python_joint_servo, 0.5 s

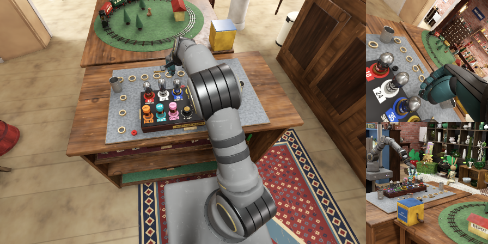R joints -22 36 -20 81 31 29 -28, 629 104 190, 2 0 -100, 97 25 2, 4, tips 13 33 103, 18 47 104, 3 52 105. Torso joints 520. Base. Head -9 56. Camera 10 148 725, 55 -8 -83, -15 -99 0
arm.servo_j([-0.381, 0.633, -0.346, 1.416, 0.544, 0.503, -0.487])
arm.gripper.move(0.004)
arm.move_thumb(0.013, 0.033, 0.103)
arm.move_index(0.018, 0.047, 0.104)
arm.move_middle(0.003, 0.052, 0.105)
torso.move(0.520)
base.move(0.000, 0.000, 0.000)
head.move(-0.150, 0.980)

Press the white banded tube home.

arm.servo_j([-0.494, 0.713, -0.377, 1.356, 0.492, 0.494, -0.344])
arm.gripper.move(0.009)
arm.move_thumb(0.013, 0.029, 0.105)
arm.move_index(0.017, 0.050, 0.106)
arm.move_middle(0.003, 0.050, 0.106)
